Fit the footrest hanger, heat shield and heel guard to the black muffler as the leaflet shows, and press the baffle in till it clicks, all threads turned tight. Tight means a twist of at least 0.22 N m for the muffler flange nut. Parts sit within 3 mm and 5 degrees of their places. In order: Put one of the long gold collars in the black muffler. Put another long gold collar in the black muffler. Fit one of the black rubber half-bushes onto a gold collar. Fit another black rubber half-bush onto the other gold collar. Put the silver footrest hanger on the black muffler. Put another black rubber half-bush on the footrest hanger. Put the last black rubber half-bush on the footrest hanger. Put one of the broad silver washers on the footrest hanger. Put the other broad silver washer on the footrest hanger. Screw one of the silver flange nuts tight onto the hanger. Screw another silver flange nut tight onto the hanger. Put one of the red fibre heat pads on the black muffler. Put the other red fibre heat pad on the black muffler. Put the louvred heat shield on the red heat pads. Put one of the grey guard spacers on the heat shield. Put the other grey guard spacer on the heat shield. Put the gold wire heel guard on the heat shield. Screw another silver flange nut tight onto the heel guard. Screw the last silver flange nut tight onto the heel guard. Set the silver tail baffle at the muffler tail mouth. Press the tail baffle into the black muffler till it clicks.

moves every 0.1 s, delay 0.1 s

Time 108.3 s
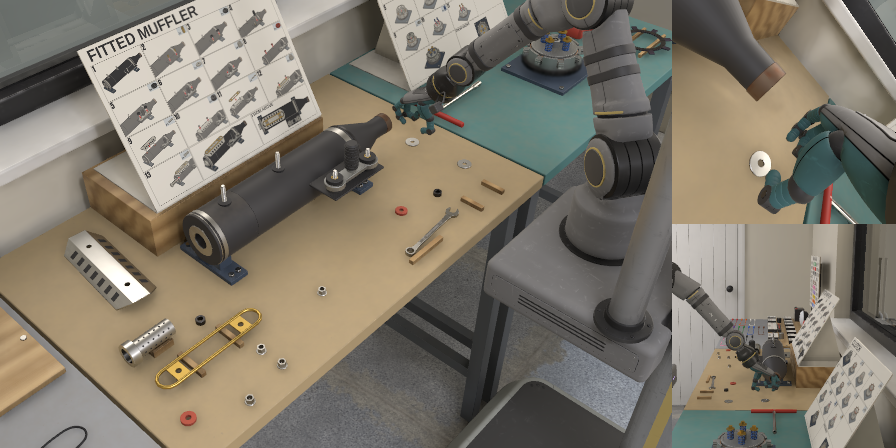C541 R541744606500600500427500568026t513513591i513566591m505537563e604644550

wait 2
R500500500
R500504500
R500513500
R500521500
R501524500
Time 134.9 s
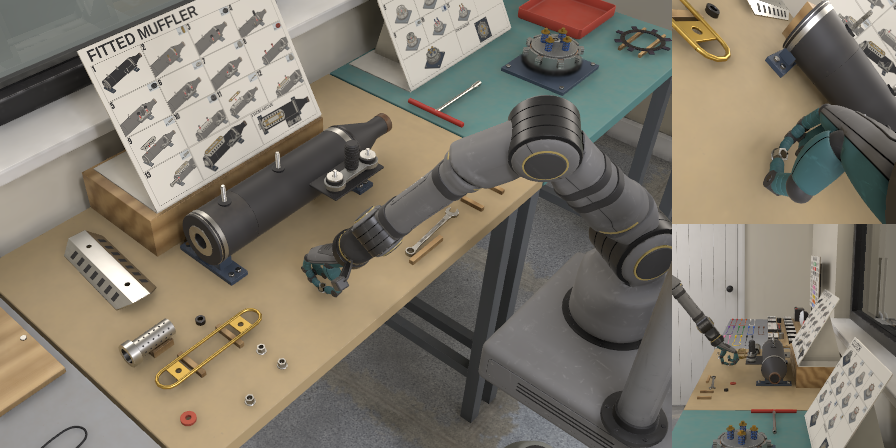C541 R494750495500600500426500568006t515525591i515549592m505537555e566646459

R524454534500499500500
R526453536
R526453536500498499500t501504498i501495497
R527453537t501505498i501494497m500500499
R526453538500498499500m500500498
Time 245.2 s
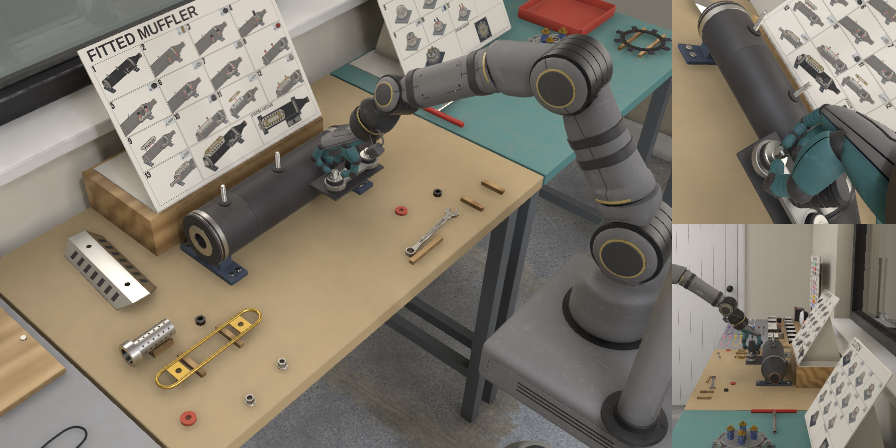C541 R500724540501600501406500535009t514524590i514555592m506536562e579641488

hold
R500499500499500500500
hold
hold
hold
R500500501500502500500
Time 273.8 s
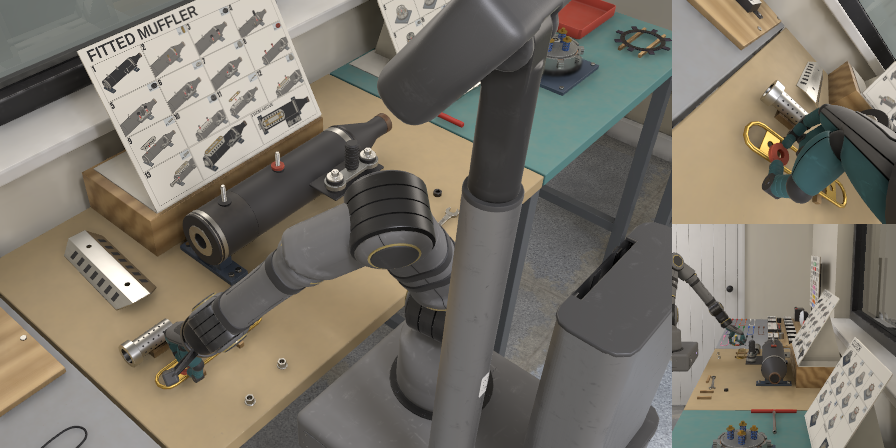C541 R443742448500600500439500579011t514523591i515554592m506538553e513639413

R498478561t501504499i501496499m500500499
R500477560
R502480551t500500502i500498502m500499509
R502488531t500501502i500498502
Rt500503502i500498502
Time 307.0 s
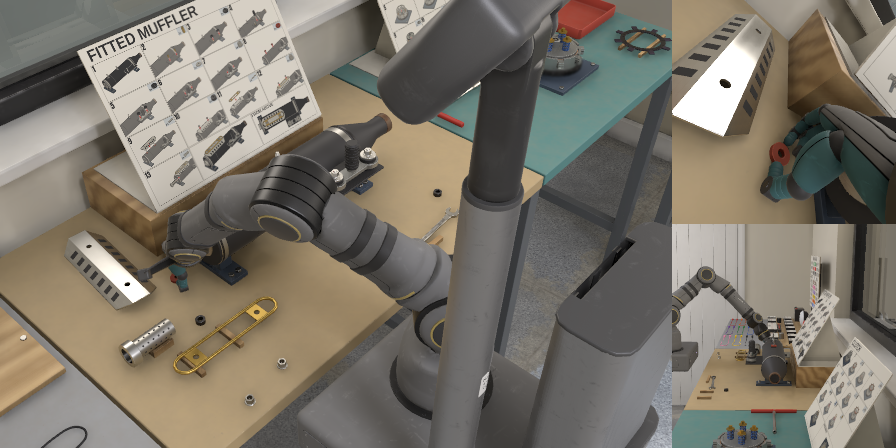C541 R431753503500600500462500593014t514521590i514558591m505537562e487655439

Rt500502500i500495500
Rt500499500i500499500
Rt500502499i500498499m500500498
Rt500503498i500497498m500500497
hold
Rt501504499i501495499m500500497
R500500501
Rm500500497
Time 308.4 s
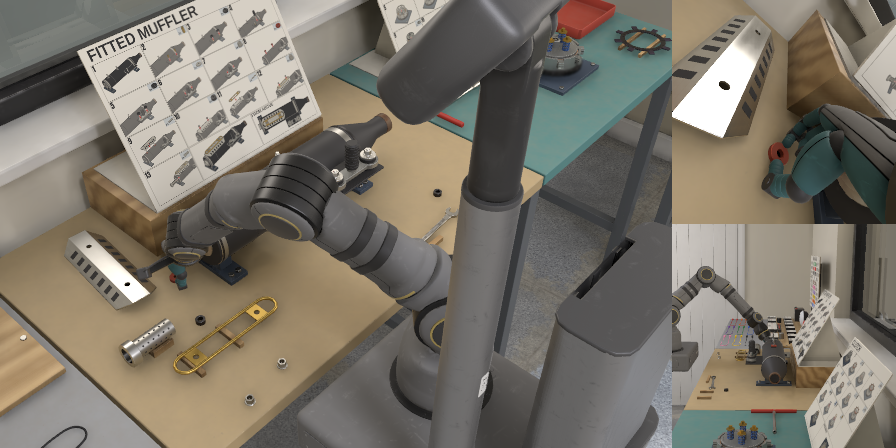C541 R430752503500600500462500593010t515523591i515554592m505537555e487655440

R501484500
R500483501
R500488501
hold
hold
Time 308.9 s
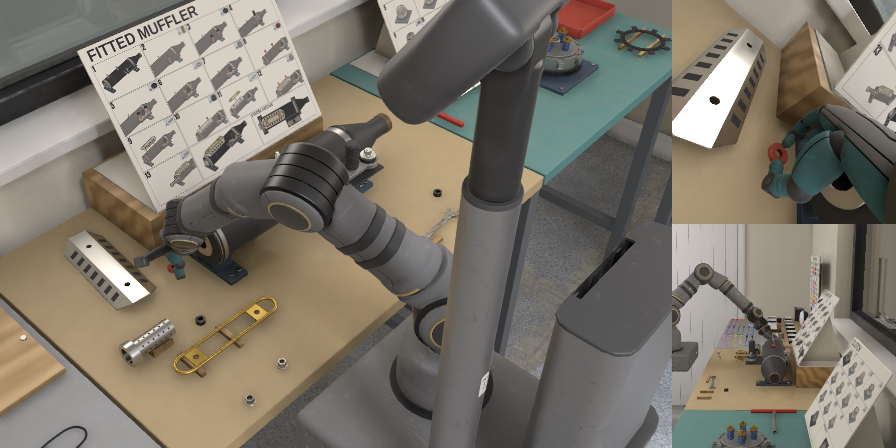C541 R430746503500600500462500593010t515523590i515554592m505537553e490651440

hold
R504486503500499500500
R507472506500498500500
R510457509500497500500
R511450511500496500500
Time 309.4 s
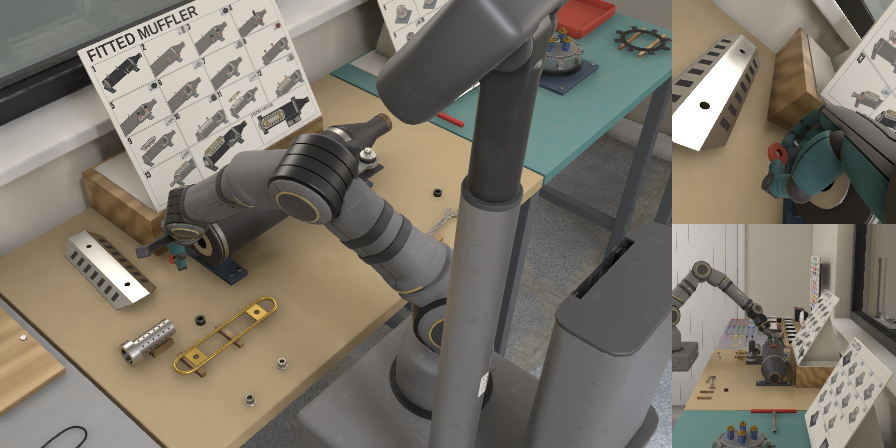C541 R432740504500600500461500592010t515523590i515554592m505537553e493648440

R513447512500496500500
R514447512499495500500
R518453515499494500500t499502499i500497498m500501500
R522461520500492500500t499501500i500498499m500501501
R530476526500490499500m500500502
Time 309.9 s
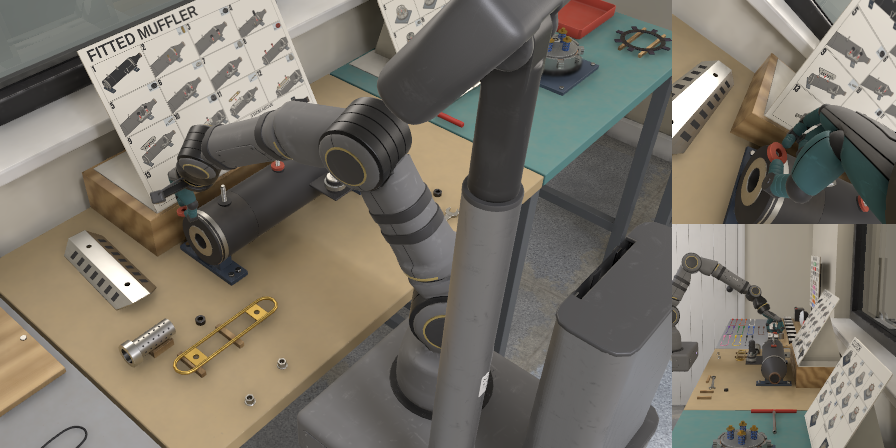C541 R438717510500600500454500589010t514523590i515554592m505537553e508638444

R534489530500488500500m500500503
R532497528500489500500
R525499522500492500500t501502499i501496499m500500502
R515500513500495500500
hold
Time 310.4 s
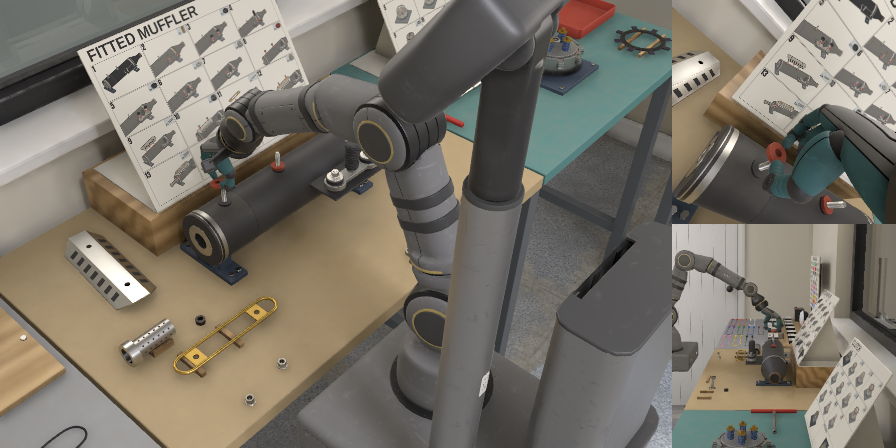C541 R451713521500600500441500580010t514523591i515554592m505537557e518635449

hold
R500500501
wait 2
R501501501
R501502502
R501504502
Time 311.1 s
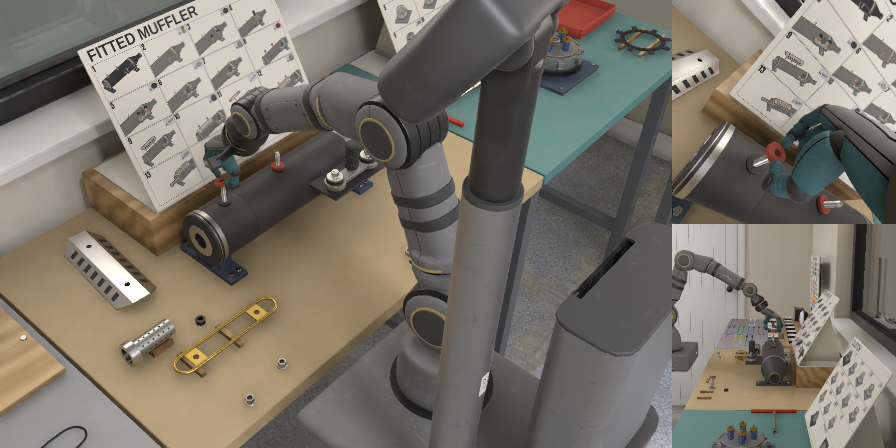C541 R452713522500600500440500580010t515523591i515554592m505537557e519635450

R501505502
R501506501
R500507501
R500507500
R500507500
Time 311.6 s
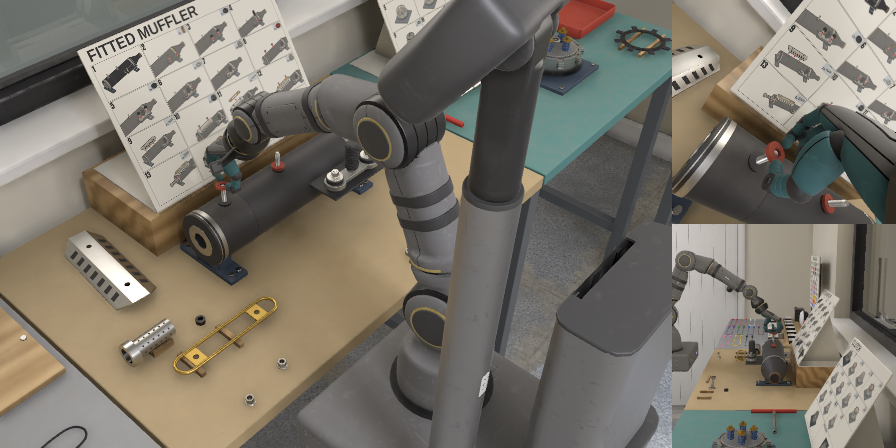C541 R453716522500600500440500580010t515523591i515553592m505537557e518635450

R500507501
R500507501
R500506501
R500506501
R500507501
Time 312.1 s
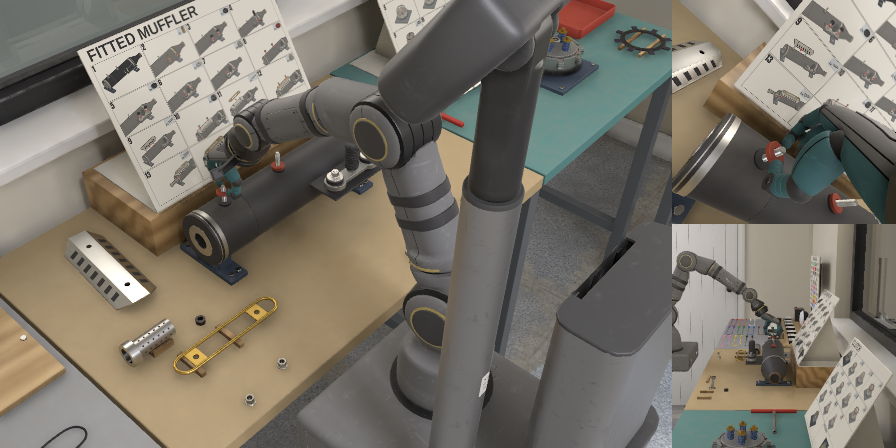C541 R453719522500600500440500580010t515523591i515553592m505537557e517636451

R500507501
R500507501
R500507500
R500507500
R500506501
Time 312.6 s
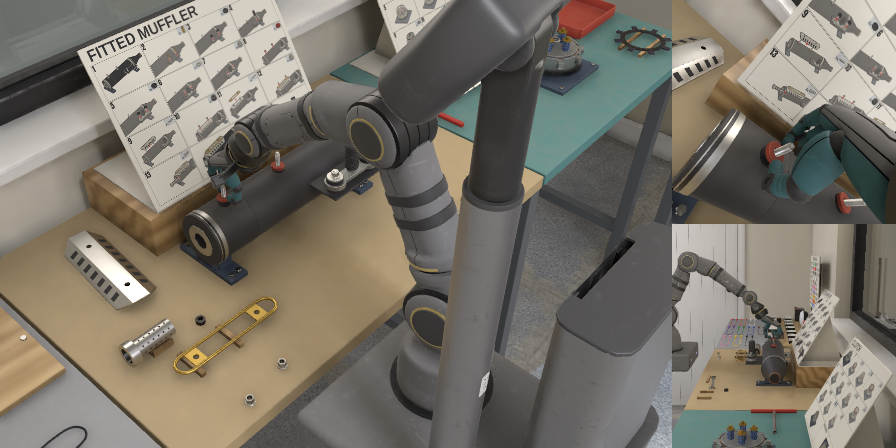C541 R453722522500600500440500580010t515523591i515553592m505537557e516636452

R500503501
hold
R500500501
Rt500503499i500497499
Rm500500499
hold
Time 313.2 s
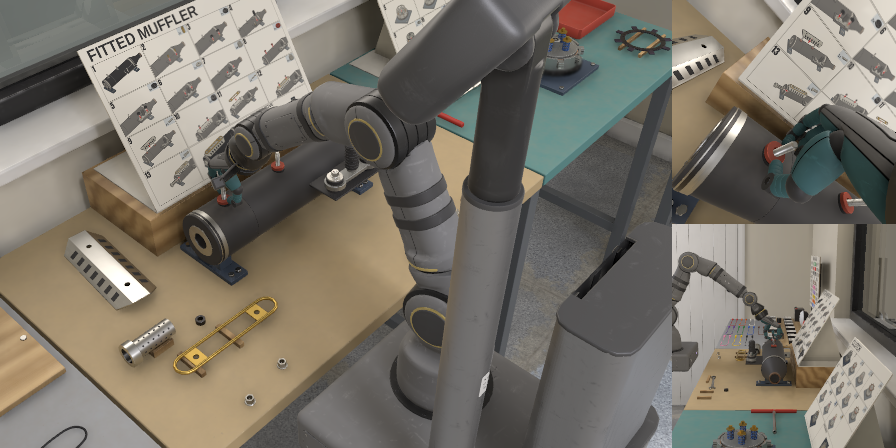C541 R453723522500600500440500580010t515523591i515553591m505537557e516637452

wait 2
Rt500502499i501498499
R500500500t500501500i500499500
Rt500499500i500501500
Rt500498500i500502500
Rt500497500i500503500
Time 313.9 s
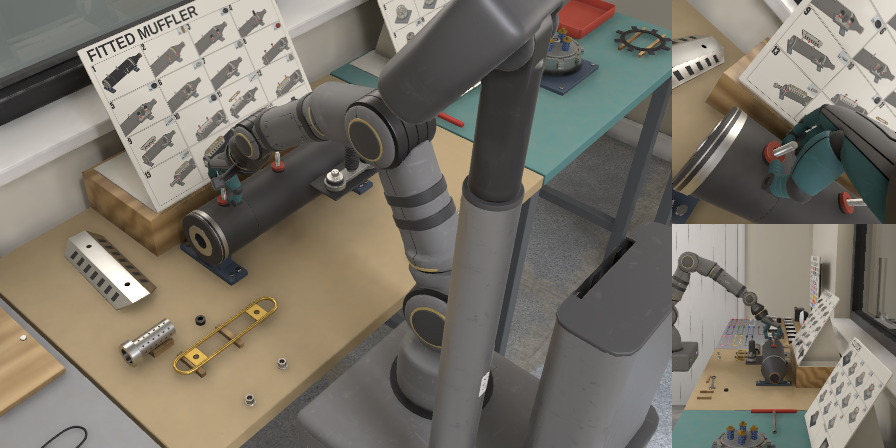C541 R453723522500600500440500580010t515522591i515554591m505537556e516637452

Rt499497500i499504500
Rt499494501i499508500m500500503
Rt499496500m500500504
Rm500500505
hold
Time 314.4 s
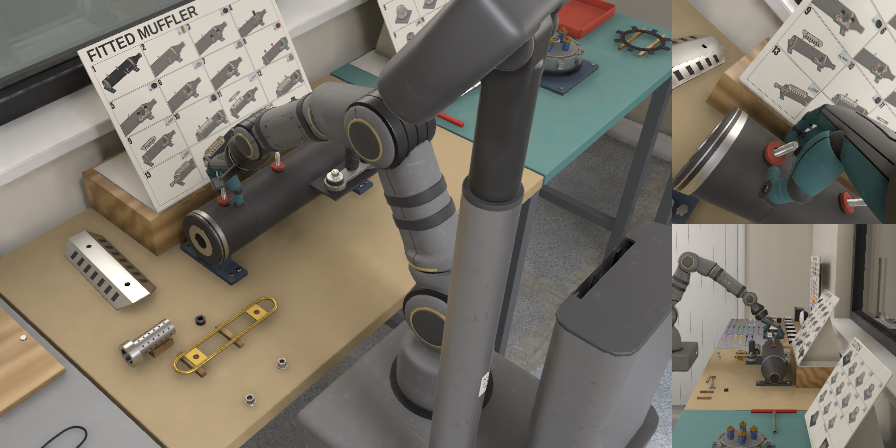C541 R453723522500600500440500580021t514516591i514562592m505537559e516637452

Rt500500499
Rm500500501
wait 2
R500496501
R500486501
R500475501
R501471500
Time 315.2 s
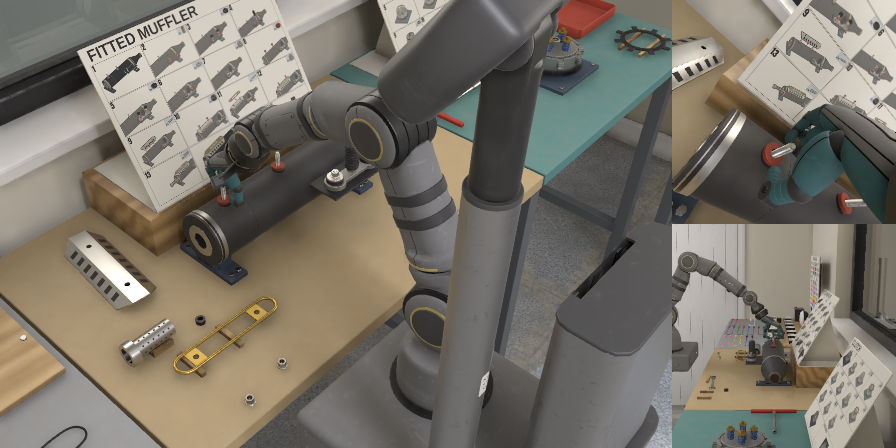C541 R452721522500600500440500580021t514516590i514563592m505537562e516636452

R501473500
R500483500
hold
hold
R500500501
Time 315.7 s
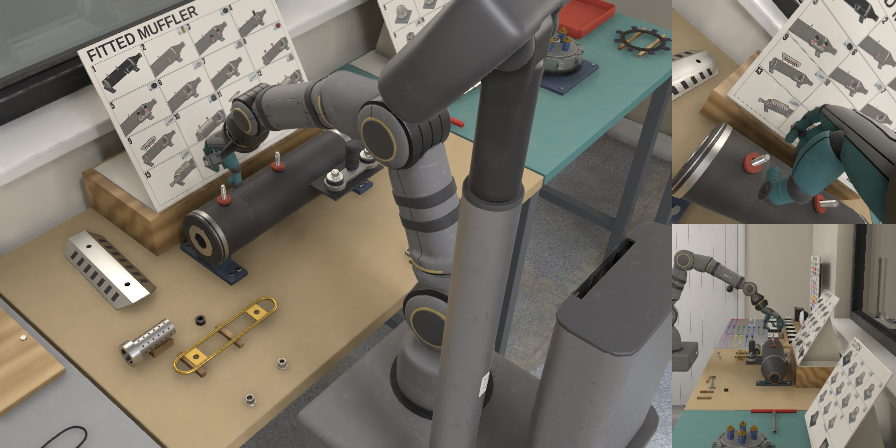C541 R453711522500600500440500580021t514516590i514563592m505537562e520635449

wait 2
Rt500498504i499503505
Rt500491511i498512512
Rt502481513i499521512
Rt499477509i500519507
Rt499482503
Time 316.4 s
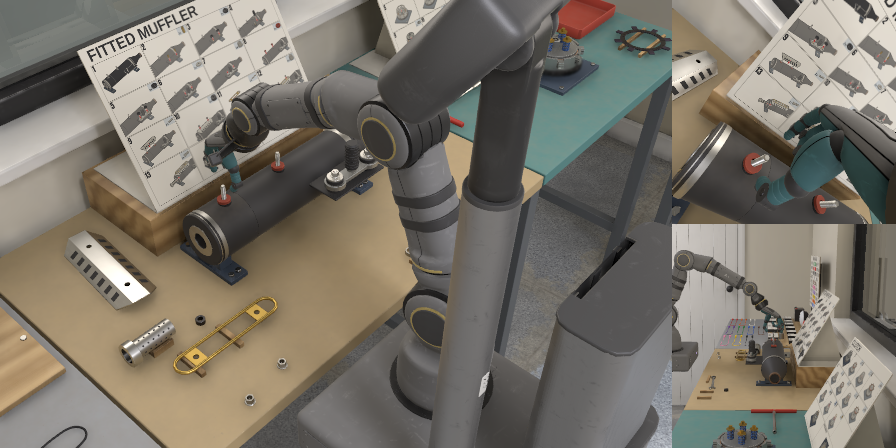C541 R453711522500600500440500580043t515503603i512581604m505537562e519635449

Rt498491499i501505499
hold
hold
Rt500499500
hold
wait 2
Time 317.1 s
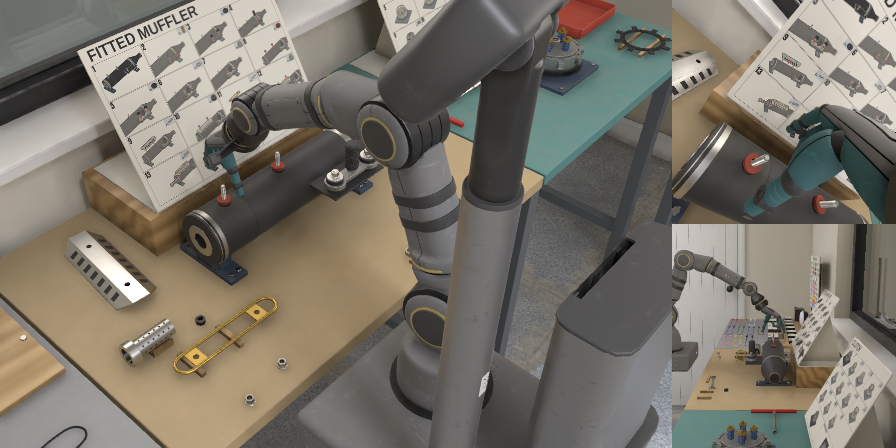C541 R453711522500600500440500580061t513489603i513589604m505537562e519635449

R499492499499503500500
R497486498498508502500t500503501i500492502
R494487494497516504500t500508501i500487501
R492494492496522505500t500512501i500484501
R491498491495524506500t500512500i500488500
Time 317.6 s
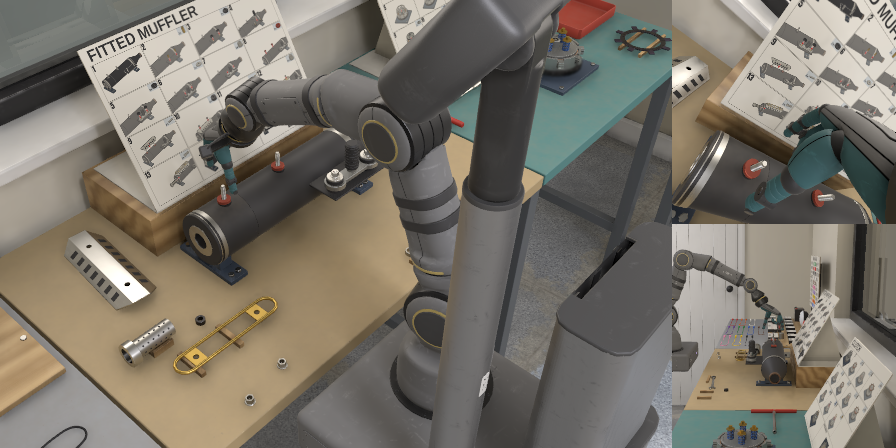C541 R451708521497600498450500587051t513495604i513578605m505537562e520634448

R491500492495522505500t500511500i500488500
R493500494496518505500t500512500i500488500
R495500495498513503500t500513500i500489500
R498500498499508502500t500511500i500495500
Rt500509500i500496500
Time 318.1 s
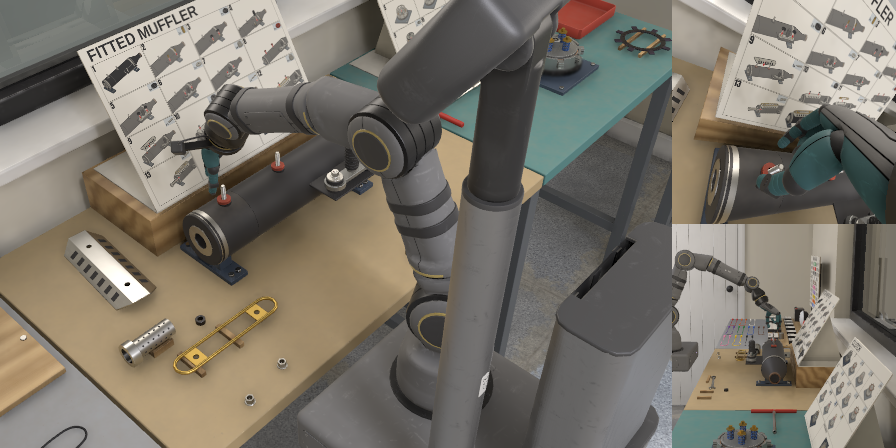C541 R448708517488599494477503597023t513513605i513560605m505537562e517635445

Rt500501499i500495499
Rt500499500i500498500
Rt500499500
Rt500505500i500497500
R500500500500499499500t500504500i500501500
R499501499500496497500t500504499i500497499
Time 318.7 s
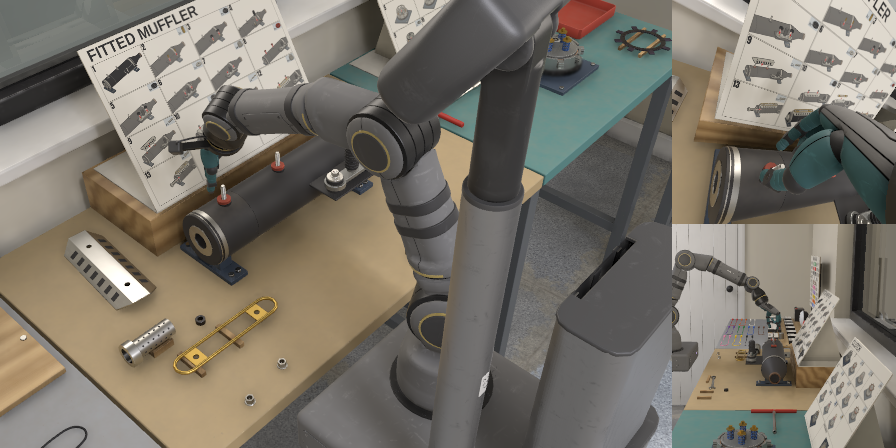C541 R447708517487599494479503598017t513518604i513557605m505537562e516635445

R498502498501493495500t500501500i500502500
R497504496501489492500
R496506495502484489500
R496508493503480485500
R495509492503475483500
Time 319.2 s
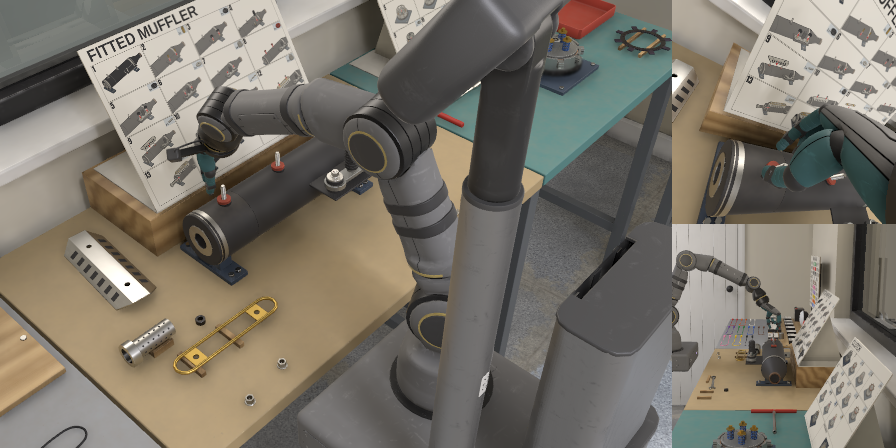C541 R447709516498600495467504594014t513521604i513558605m505537562e515635446

R494509491503471481500e488505502
R494511490503467479500e486506502
R493512489503464477500e486507502
R493513488503460475500e486508504
R492512489502457475500e485509505
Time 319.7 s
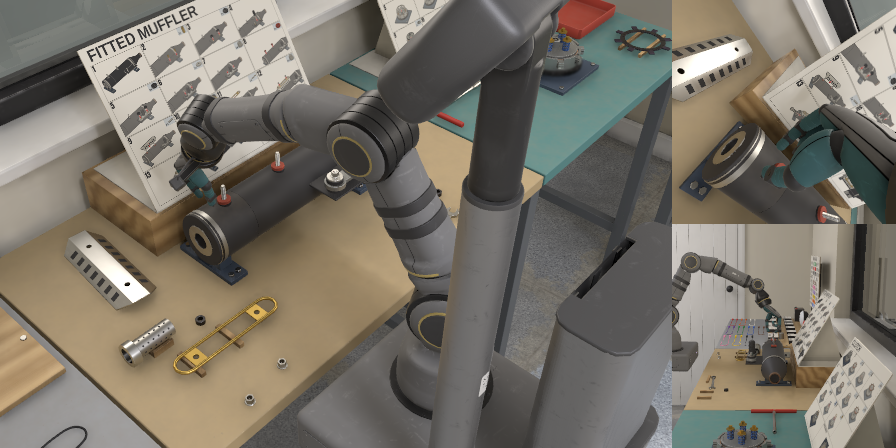C541 R445714512529596506431516570014t513521604i513558605m505537562e510638447

R491513489501453475500e485510505
R490513488501451475500e484511505
R489514488500449475500e484511505
R487514488499447476500e484512505
R486514488498446477500e484512506
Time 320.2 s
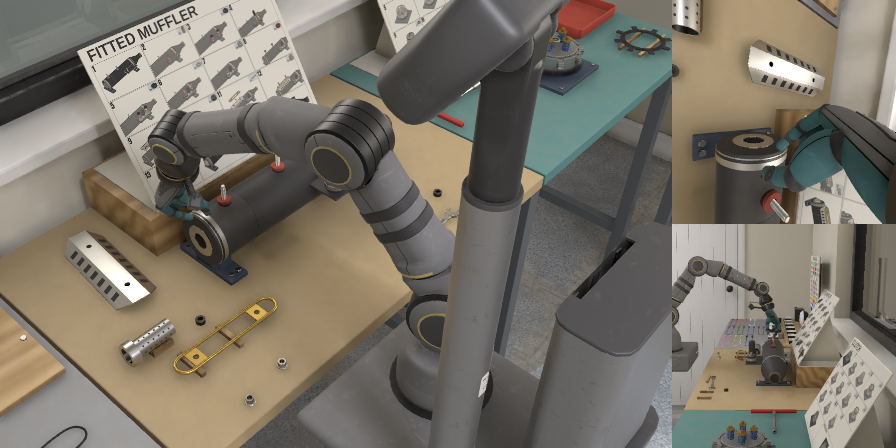C541 R441719507548579538413548511014t513521604i513558605m505537562e503642449

R484514487497445479500e485513506
R483514487497445481500e486513505
R482515487496446483500e486513505
R482515486495447484500e487513505
R482515485494449486500e488513505
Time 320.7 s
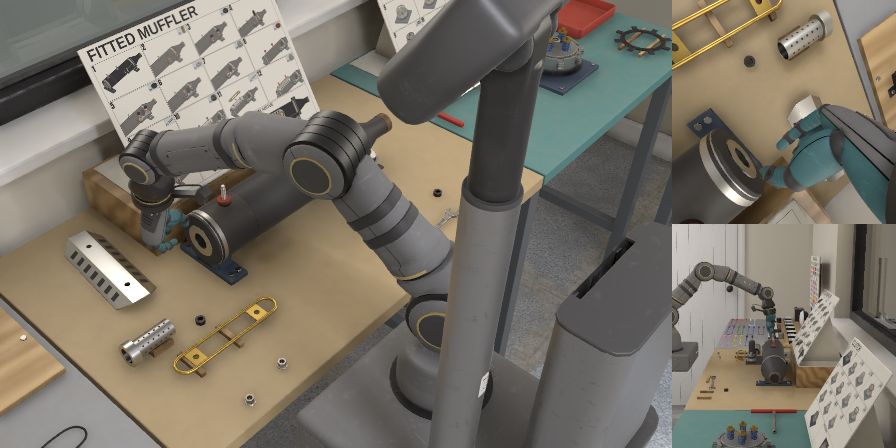C541 R433725502525568569453571447014t513521604i513558605m505537562e496648451

R483514485494451489500e489513505
R484513484493454491500e490512504
R485512484493458493500e491511504
R486512485494462494500e492510503
R488511486494466496500e493509503
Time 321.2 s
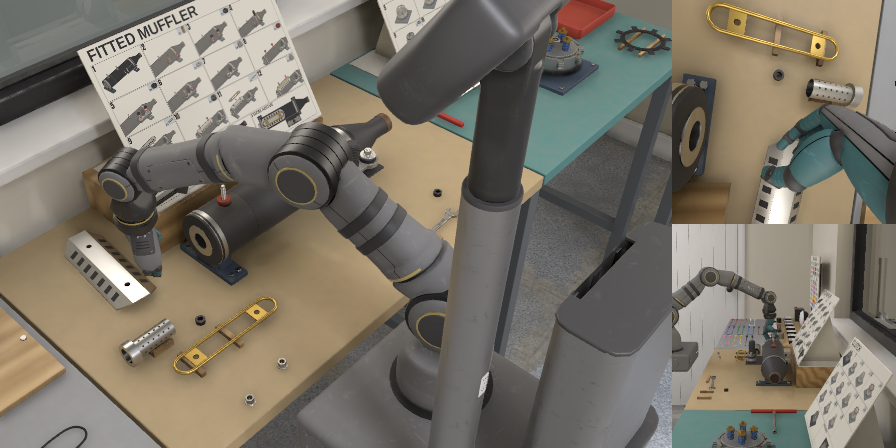C541 R424732495485574566516567428014t513521604i513558605m505537562e491654453

R490509488494471497500e494508503
R492507489495476498500e495507502
R493505491496481499500
R496503494497486499500
R498501497
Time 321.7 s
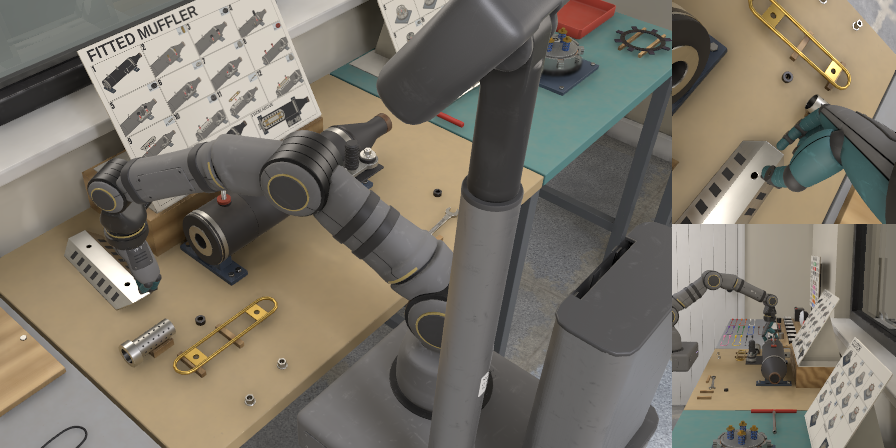C541 R418736488463580548550560437014t513521604i513558605m505537562e489657455

R499500499499497500500
R500500500500499500500
hold
hold
R501501500
R501507500
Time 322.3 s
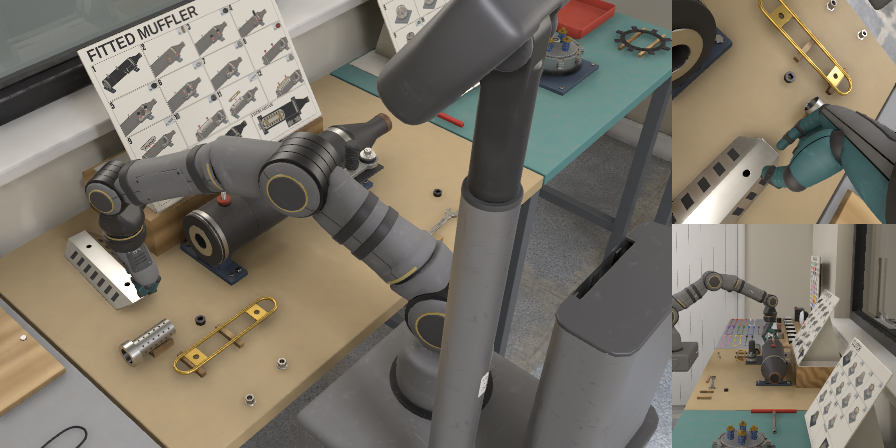C541 R417737487461581544554559440014t513521604i513558605m505537562e488658455

R501514500
R500518501
R500519501
R500517501
R501515501
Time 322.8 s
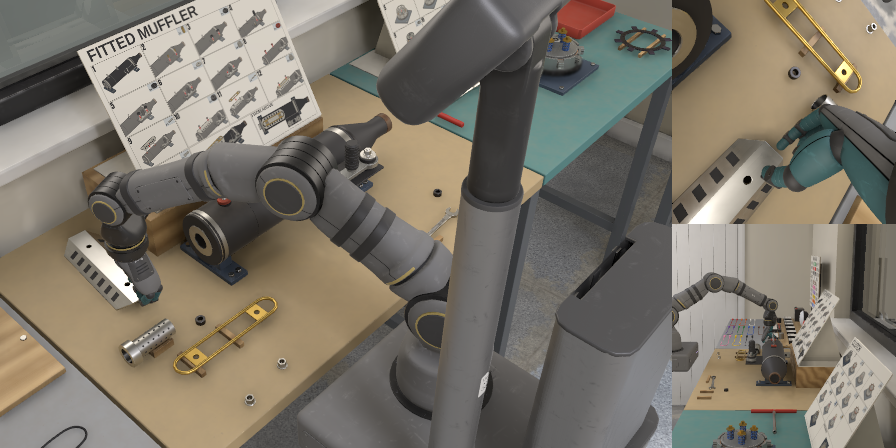C541 R417743487461581544554559440014t513521604i513558605m505537562e487660456

R498509503
R496504506
R494500508
R494500508
R495500506i499501500
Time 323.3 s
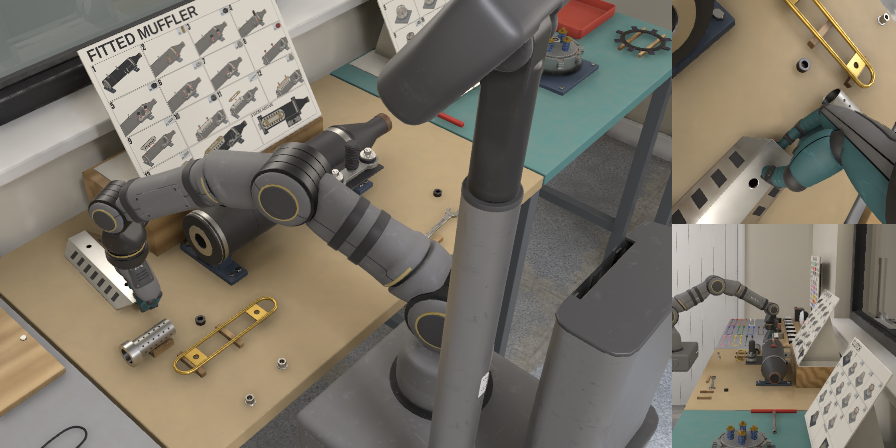C541 R416747489461581544554559440014t513521604i513557605m505537562e485663457

hold
hold
hold
Rt500505500i500497500
hold
Ri500501500
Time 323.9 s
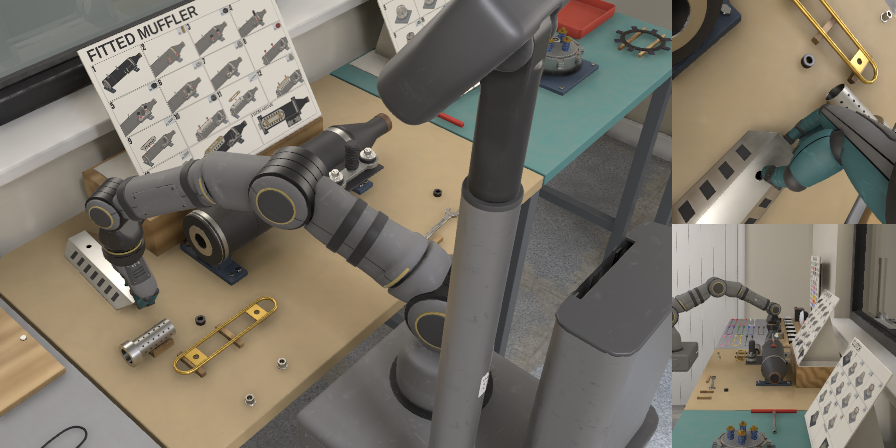C541 R415747490461581544554559440013t513522604i513557605m505537562e485665458

Rt500504500
Rt499504500
hold
Rt500504500
Rt500502500
Rt501506498i501495499
Rm500500499
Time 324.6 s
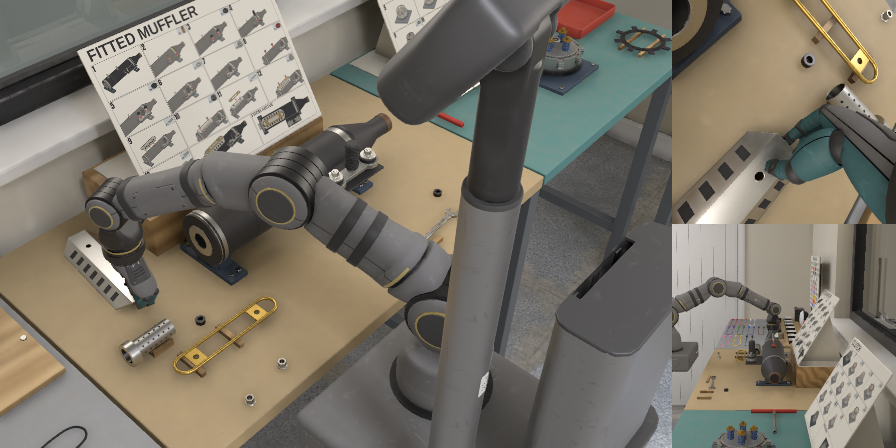C541 R415747490461581544554559440004t513530604i513556605m505537562e485665458

Ri501494499m500500498
Rt500505498
Rt500506498i500495499
Rt500507498i500494499m500500499
Rt501508497i501493498m500500499
Rt501509497i501492498
R500496501502500503500t501510497i501490498m500500499
R500491501507500507500t501511496i501490497m500500499
R499485502511500510500t501512496i501489496m500500499
R499482502513500512500t502512496i502488496m500500499
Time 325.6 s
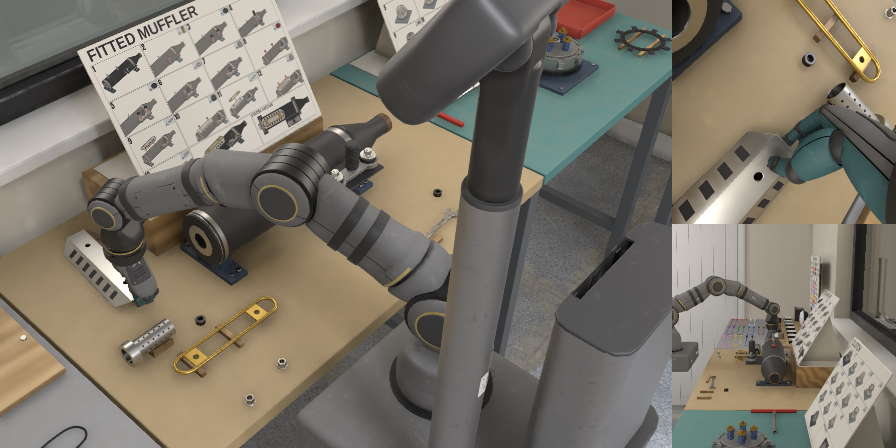C541 R414746491457578547552563442000t513533603i513553604m505537559e486662456

R499482503514500513500
R499482503515500513500t502510496i502489497m500500499
R499482503515500513500t501511496i502488496
R498481503515500514500t501512495i502487495
R498481503515500514500t501513494i502486494m500500499
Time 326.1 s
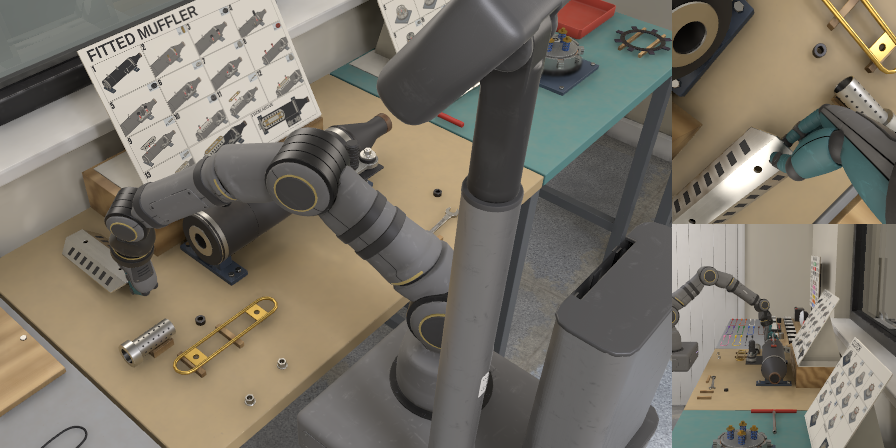C541 R413737492444555562538583459000t514538602i515549604m505537557e491652449

R498482503515500514500t501515493i501485493
R498482503515500513500t501516493i501484493
R498482503515500514500t502517492e500497462
R498477502515500513500t503519490i503483492m500500499
R499468502514500513500t503521489i503482492
